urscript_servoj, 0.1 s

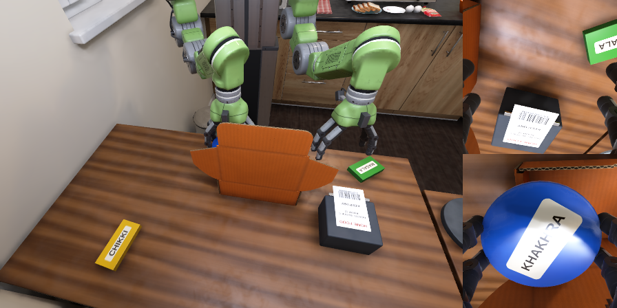R joints -25 -13 83 52 108 159 50, 478 -22 134, 9 1 -100, 11 99 2, 98, tips 19 -56 147, 18 58 148, -18 59 148, -18 -57 148. L joints 12 -23 83 65 113 156 20, 481 282 130, 15 3 -99, -17 99 0, 120, tips 19 68 146, 18 -68 147, -18 -68 147, -18 68 147. Torso joints 695. Base. Camera 905 32 597, -64 -8 -76, -8 100 -4
servoj([-0.4345, -0.2206, 1.4475, 0.9015, 1.8818, 2.7835, 0.8781]) # right
rq_move(56) # right
set_thumb([0.019, -0.056, 0.147]) # right
set_index([0.018, 0.058, 0.148]) # right
set_middle([-0.018, 0.059, 0.148]) # right
set_ring([-0.018, -0.057, 0.148]) # right
servoj([0.2110, -0.4013, 1.4507, 1.1304, 1.9738, 2.7266, 0.3559]) # left
rq_move(12) # left
set_thumb([0.019, 0.068, 0.146]) # left
set_index([0.018, -0.068, 0.147]) # left
set_middle([-0.018, -0.068, 0.147]) # left
set_ring([-0.018, 0.068, 0.147]) # left
set_torso([0.695])
set_base([0.000, 0.000, 0.0000])

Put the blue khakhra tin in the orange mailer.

servoj([-0.5117, 0.0309, 1.2598, 0.7887, 1.9026, 2.7825, 0.9678]) # right
rq_move(86) # right
set_thumb([0.019, -0.037, 0.147]) # right
set_index([0.018, 0.032, 0.149]) # right
set_middle([-0.018, 0.032, 0.149]) # right
set_ring([-0.018, -0.031, 0.149]) # right
servoj([0.2119, -0.4009, 1.4511, 1.1292, 1.9750, 2.7274, 0.3546]) # left
set_thumb([0.019, 0.068, 0.147]) # left
set_middle([-0.018, -0.069, 0.147]) # left
set_base([0.000, 0.000, -0.0002])
